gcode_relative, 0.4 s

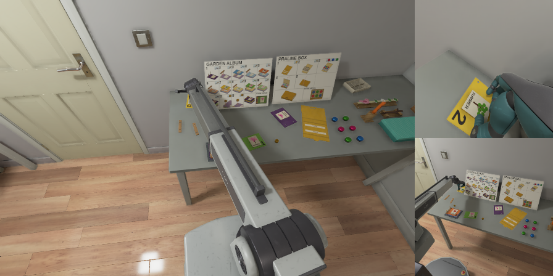R 915 142 26, 0 0 -100, 99 -17 0, 26, tips 16 17 107, 16 79 105, 7 36 87, -8 31 78, -18 32 70. Base. Camera 26 163 864, 57 -7 -82, -12 -99 0

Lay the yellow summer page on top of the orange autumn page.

G91 G1 X0.0 Y-0.1 Z-22.5
